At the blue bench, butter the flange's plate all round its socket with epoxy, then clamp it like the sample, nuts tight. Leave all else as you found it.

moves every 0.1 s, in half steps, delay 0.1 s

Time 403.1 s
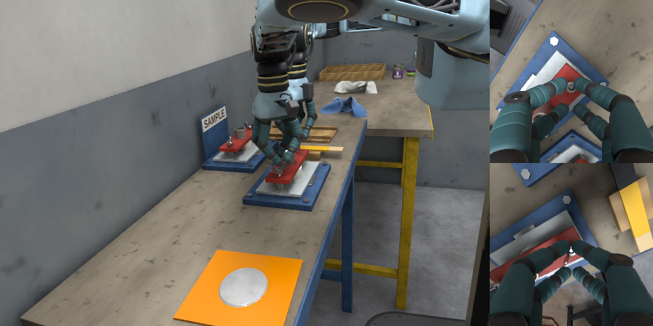C521 R522568459500600500566500575000t519493631i519507631m481508631r481493631e555509528 L509568425500600500406500467003t519509631i519489631m481491631r481509631e520490353

R502502502500384500500t500501500i500498500m500499500r500501500 L502516500t500495500i500504500m500505500r500495500
R502506502500388500500t500504498i500493497m500495498r500506497 L502516500t500497500i500504500
R502518500500422500500i500492497m500494498r500507497 L502516500i500505500
R502528500500468500500 L502516500500508500500t500496498i500505498m500506497r500494497
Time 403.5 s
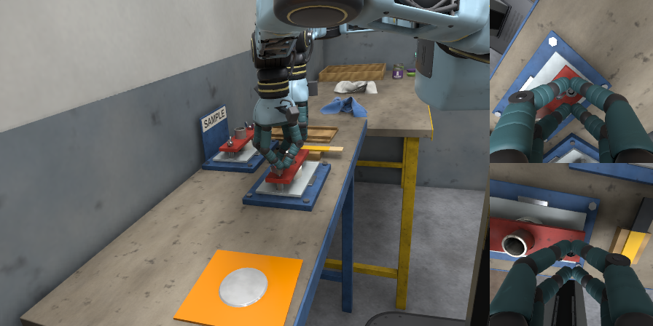C521 R522569459500600500508500600000t519494631i519506632m481507631r481494631e555509528 L509571425500600499406500467000t519505631i519492632m481493632r481507632e520491354

R502524500500536500500 L502512500500546500500t500494497i500508496m500510495r500490495
R502514500500592502500 L502506500500590500500t500496498i500505497m500507497r500493497
R504506502500630502500 L502502500500622500500e500504496
R504502500500644500500i500494497m500495498e500502500 L504500502500634500500i500505498
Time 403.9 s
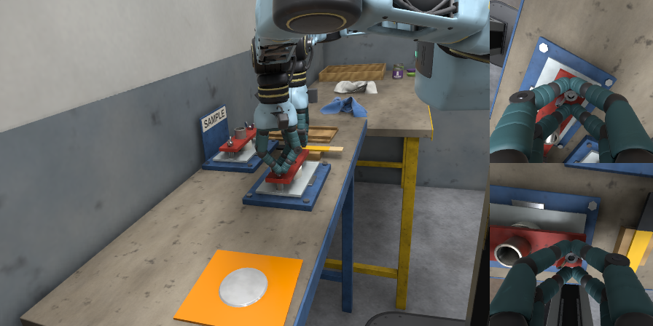C521 R522572459500600500545500589000t519494631i519506632m481507631r481495631e555511528 L509572425500600500400500509000t519504631i519492631m481494631r481506631e519493354

R502500502500648500500t500503499r500505498 L504500502500636500500i500505498r500494497
R502500500500648500500 L504498500500638500500m500505498
R502500500500648500500i500495498 L502498500502638500500t500488494i500519490m500519489r500480489
R502500500500646500500m500496498 L502500500500638500500t500479487i500532479m500532477r500467477
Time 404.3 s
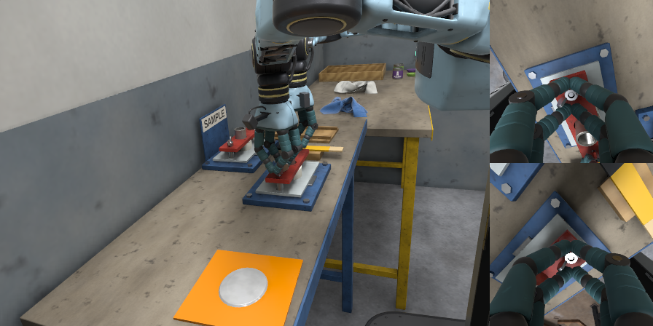C521 R522572459500600500598500521000t519493631i519505631m481507631r481495631e555512528 L509572426500600500438500579000t519504631i519492631m481495631r481506631e519494353

R502500500500646500500 L502500500500636500500t500474482i500537471m500538469r500461469e500504496
R502500500500648500500t500503499i500496498r500504498 L502500500500636500500
R502500500500648500500 L502500500500638500500
R502500500500648500500e500500500 L502500500500638500500t499476484
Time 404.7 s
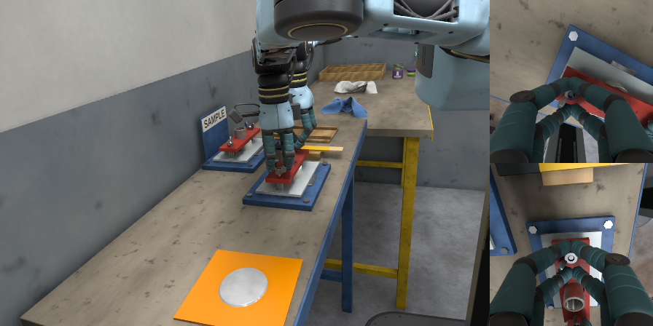C521 R522572459500600500579500438000t519493631i519505631m481507631r481495631e555513528 L509572426500600500515500599000t519502630i519493631m481495631r481505631e519495353

R502500500500646500500t500502498m500496498 L502500500502638500500
R502498502500630500500 L502498500502622500500
R502488500500550500500 L502488500500542500500e502494498
R502478502500456500500 L502478500500450500500e504484500
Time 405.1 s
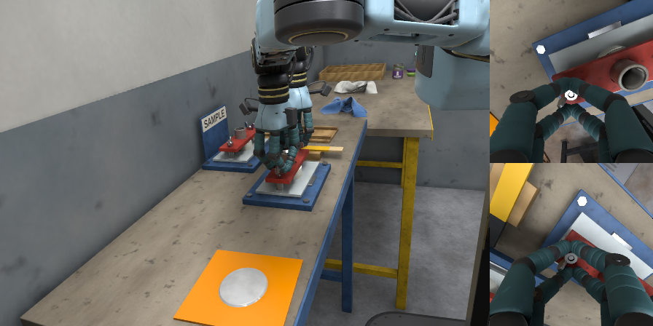C521 R522572459500600500518500402000t519493630i519505631m481508631r481495631e555513528 L509572425500600500574499567000t518503630i519493631m481495631r481505631e519496352

R502474502500386500500 L502474500500384500500e504480502
R504476502500358500500i500497498 L502476502500358500500t500476484e504484500
R502484500500352500500 L502484500500352500500e502488504
R502492500500350500500 L502492500500352500500e502490502
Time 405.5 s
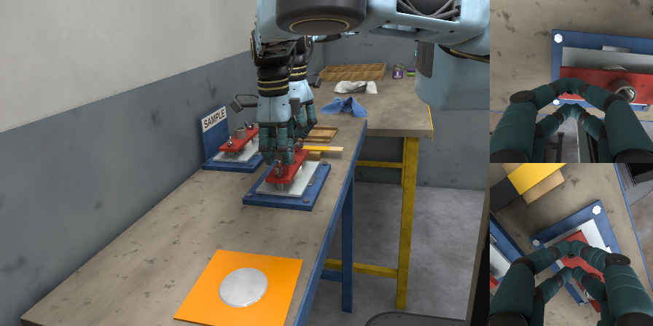C521 R523568459500600500573500431000t519493630i519506631m481507631r481495631e555511528 L509568425500600501519499598000t518503630i519493631m481495631r481505631e520493352

R502498500500352500500 L502496500498352500500e500488504
R502500500500352500500m500497498 L502498500498352500500
R502498500500352500500r500503498 L502498502498350500500t500479486i500533475m500534473r500466473
R502498500500350500500 L502500502500350500500t500484490i500526482m500527481r500473481
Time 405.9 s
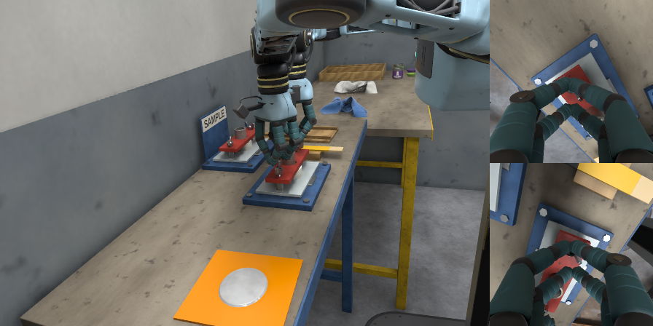C521 R522568459500600500597500524000t519493630i519506631m481508631r481495631e555510528 L509568425500600500428500569000t518503630i519493631m481495631r481505631e520491353

R502498500500350500500 L502500502500350500500t500491495i500517490m500518489r500482489e500490506
R502500500500352500500 L502500500500352500500t500497498i500507496m500508495r500492495
R502500500500352500500t500502499 L502498500500352500500t500501500i500501499m500502498r500498498
R504500502500352500500 L502498500500352500500t500501500i500501499m500502498r500498498e500488508
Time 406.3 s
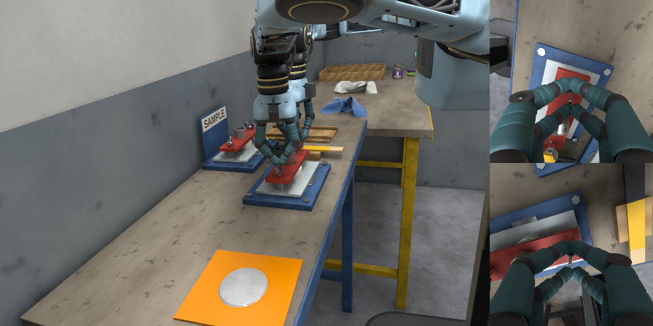C521 R522568459500600500542499591000t519493630i519506631m481508630r481494630e555510528 L509568425500600500401500487000t519504630i519492630m481494631r481506631e520489353

R504502502500350500500 L502502500500352500500
R502508502498360500500 L502508500500360500500
R502518500498400500500 L502518500500400500500t500499499
R502526500500456500500 L502528500500456500500
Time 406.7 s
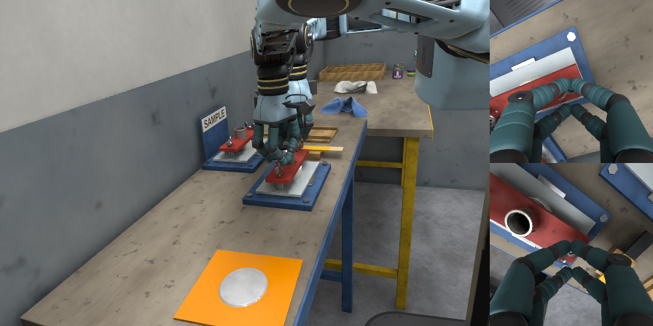C521 R522569459500600500463500593000t519493630i519506631m481508630r481494630e555510528 L509569425500600500441500419000t519506630i519492630m481493630r481507630e520488354

R502524500500532500500 L502524502500532500500
R502514500500594500500 L504514502500594500500e496506506
R502506500500632502500 L504504500500632500500
R502500502500646502500 L504500500500646500500
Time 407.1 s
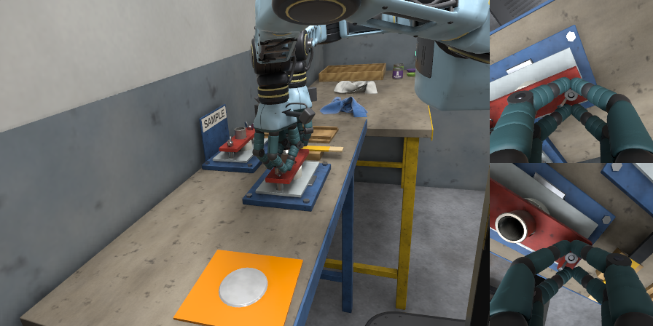C521 R522572459500600500489500599000t519493630i519506631m481508630r481495630e555512528 L509572426500600500422500438000t519505630i519492630m481494630r481507630e520490355

R502500502500648500500 L502500500500648500500t500489495i500517491m500517491r500483490
R502500500500650500500e500502500 L502500500500648502500t500479488i500530480m500530479r500469479
R502500500500650500500 L502500500500648502500t500475483i500535472m500536471r500464471
R502500500500650500500 L502500500500650500500t500476484i500535473r500464472e498504502
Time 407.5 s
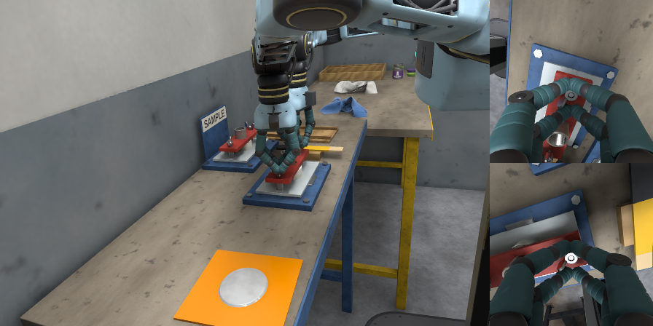C521 R522572459500600500570500571000t519493630i519505630m481508630r481495630e555513528 L509572426500600500402500521000t519503629i519493630m481495629r481505629e519491354

R502500500500648500500 L502500500500650500500m500535472
R502500500500648500500 L502500500500650500500t500477485
R502500500500648500500 L502498498500648500500m500536472r500464472
R502500500500648500500t500501500 L502500500500648500500i500536473e500504496
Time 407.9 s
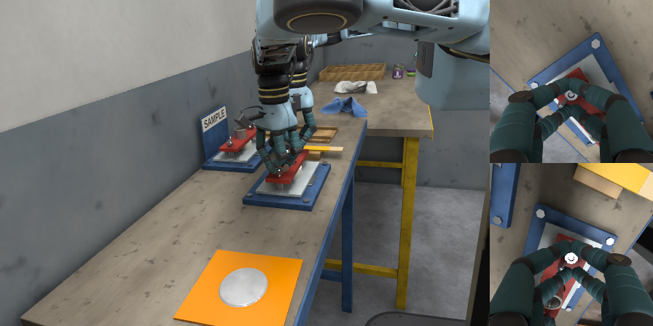C521 R522572459500600500600500490000t519493630i519505630m481508630r481495630e555514528 L509572426500600500455500589000t519503629i519493630m481496629r481505629e519492354

R502500500500650500500 L502500500502648500500
R502500500500650500500 L502500500502650500500t500476485m500536472r500463471
R502500500500650500500t500502499 L502500500502650500500
R502498502500640500500e500504500 L502498500500640502500e498506500
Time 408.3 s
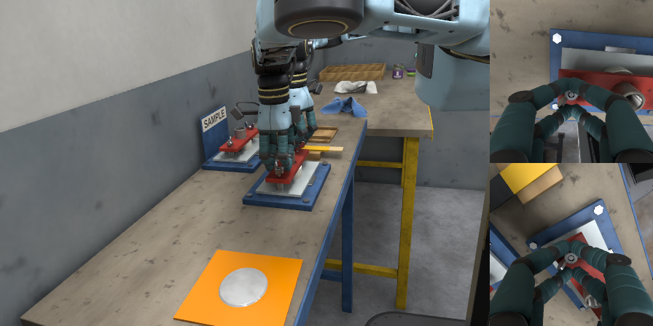C521 R522573459500600500545500411000t519492631i519505630m481508630r481495630e555516528 L509572425500600500551499586000t519502629i519493630m481496630r481505630e519494353

R502498502500598500500 L502500500500600500500
R502498502500552500500 L502500500500552500500
Lt500478486i500534475m500534474r500465474
R502500500 Li500536474m500535473r500464473
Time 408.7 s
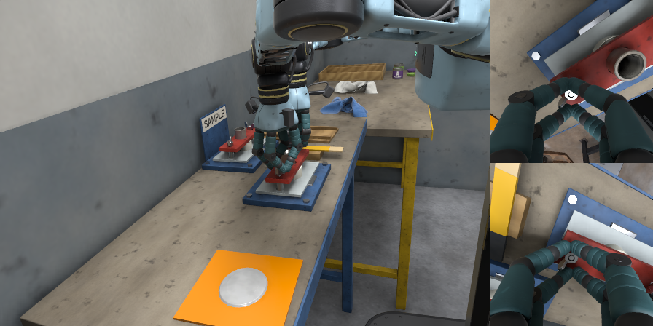C521 R522572459500600500503500400000t519492630i519505630m481508630r481495630e555516528 L509572425500600500583500556000t519502629i519493630m481496630r481505630e519495353

hold
R502498500500492500500 L502498502500492500500t499477484i500537472m500537471r500462470
R502490500500450500500 L502488502500450500500
R502480500500402500500 L502478502500404500500
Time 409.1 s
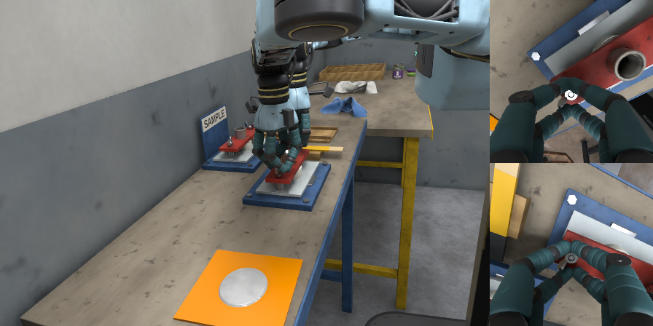C521 R522572459500600500511500401000t519492630i519505630m481508630r481495630e555516528 L509572425501600500578499562000t518502629i519493630m481496630r481505630e519494353

R502474500500368500500 L502474500500368500500t500479486i500534475m500534474r500465474e504484502
R504474500500356500500 L502476500500356500500t500476484i500537472m500537470r500463470e504480504
R504484500500352500500 L502484500498352500500e504478502
R502492502500352500500 L502492500498352500500
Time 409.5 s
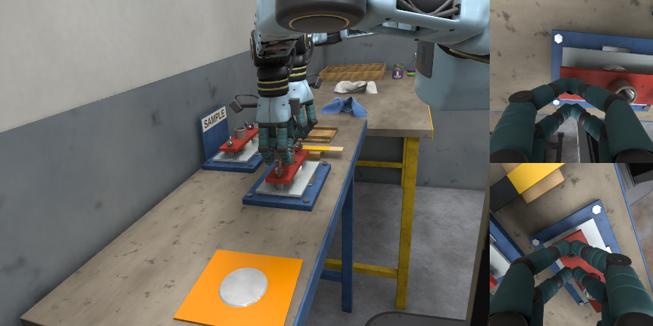C521 R523568459500600500580500440000t519492630i519505630m481508630r481495630e555513528 L509568425500600501508499600000t518502629i519493630m481496630r481505630e520491353

R502498502500352500500 L502496500498350500500
R502498502500352500500 L502498500500350500500
R502498500500350500500 L502498502500352500500t500482489i500530480m500531478r500469478e500488506
R502498500500350500500 L502500502500352500500t500488493i500522487m500523486r500477486
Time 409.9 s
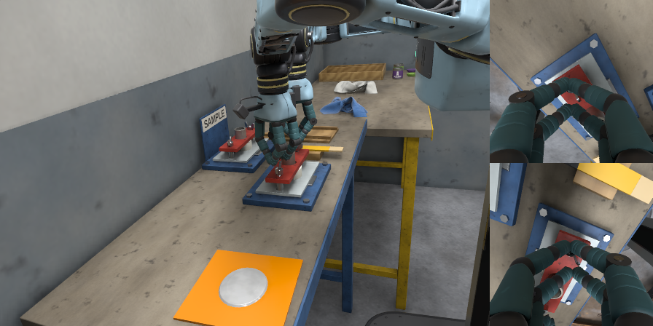C521 R522568459500600500597500524000t519492630i519505630m481508630r481495630e555512528 L509568425500600500427500569000t518502629i519493630m481496630r481505630e520490353

R502500500500352500500 L502500502498352500500t500494496i500513493m500513492r500486492
R502500502500352500500 L502500500498350500500t500501500i500503499m500503498r500496498
R502500502500352500500 L502498500500350500500t500501500i500501499m500502498r500498498e502486508
R502500500500352500500 L502498500500352500500
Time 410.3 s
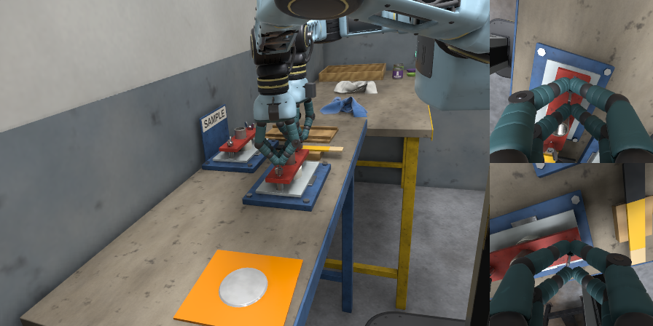C521 R522568459500600500542500591000t519492630i519505630m481508630r481495630e555511528 L509568426500600500401500487000t518505630i519492630m481494631r481506631e521488354

R502502500500352500500 L502502500500352500500m500503498
R502506500500360500500 L502508500500360500500
R502518502498400500500 L502518500500400500500
R502528500498456500500 L502526500500456500500
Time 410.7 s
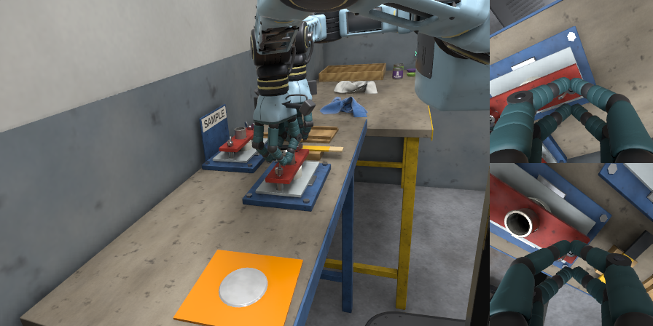C521 R522569459500600500463500593000t519492630i519505630m481508630r481495630e555512528 L509569425500600500441500419000t518505630i519491630m481493630r481507630e521486355

R502524500498532500500 L502524502500532500500e492508510
R502514500500594500500 L502514502500594500500e494508506
R504504502500632502500 L504506500500632500500e496510502
R504502502502646502500 L504500500500646500500i500503499
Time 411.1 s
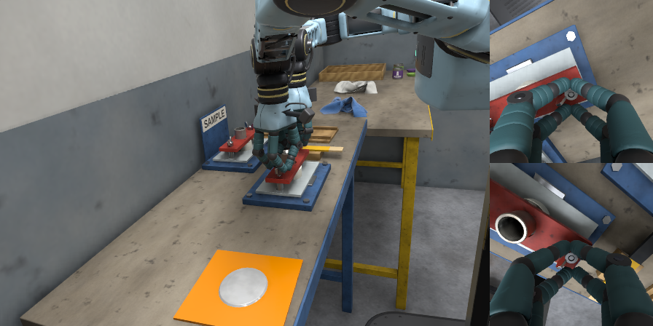C521 R522573459500600500500500600000t519492630i519505630m481508630r481495630e555514528 L509572426500600500416500446000t518505630i519491630m481494630r481507630e520488356

R502500500500648500500 L504500500500648500500t500494498i500510496m500510496r500490496
R502500500500648500500i500498499 L502500500500648502500t500484492i500524486m500524485r500475485
R502500500500648500500e500502498 L502500500500648502500t500476484i500535473m500536472r500464472e500506494
R502500500500648500500 L502500500500650502500t500476484i500536472m500536471r500464471
